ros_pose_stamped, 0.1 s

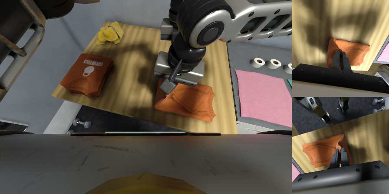R 280 -76 1026, 1 5 -100, 28 96 5, 6. L 440 -120 1026, -4 -13 -99, -27 -95 14, 7. Base. Head 0 64. Camera 102 0 1325, 44 0 -90, 0 -100 0
right_pose: {position: {x: 0.2795, y: -0.0757, z: 1.0262}, orientation: {x: 0.141, y: 0.990, z: 0.024, w: 0.003}}
right_gripper: {position: 0.0061}
left_pose: {position: {x: 0.4398, y: -0.1201, z: 1.0262}, orientation: {x: 0.988, y: -0.139, z: -0.009, w: 0.069}}
left_gripper: {position: 0.0067}
base: {forward: 0.0000, left: 0.0000, turn_left: 0.000}
head: {pan: -0.001, tilt: 1.118}

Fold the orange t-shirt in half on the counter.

right_pose: {position: {x: 0.2800, y: -0.0727, z: 1.0262}, orientation: {x: 0.135, y: 0.991, z: 0.024, w: 0.003}}
right_gripper: {position: 0.0069}
left_pose: {position: {x: 0.4408, y: -0.1147, z: 1.0262}, orientation: {x: 0.989, y: -0.133, z: -0.008, w: 0.069}}
left_gripper: {position: 0.0074}
base: {forward: 0.0000, left: 0.0000, turn_left: -0.014}
